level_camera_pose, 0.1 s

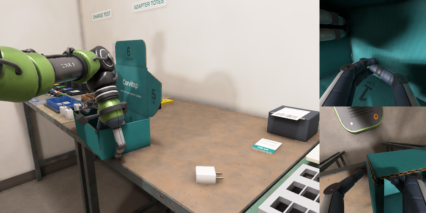R -139 277 591, -6 98 20, -58 -20 79, 40, tips 0 -28 144, 12 30 146, -12 29 146. L -142 282 720, 43 86 -30, -47 49 74, 0, tips 0 0 140, 12 0 143, -12 1 144. Base. Camera 299, -1 26 97, 100 3 0
R465569398494598520442480579040t500500500i500500500m500500500 L465570430543586470453549574000t500500500i500500500m500500500 B500500500

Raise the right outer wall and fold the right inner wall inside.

R466569397494598521442480579020t500505499i500494500m500494500 L464572430542586471453548574000t500484490i500516492m500516490
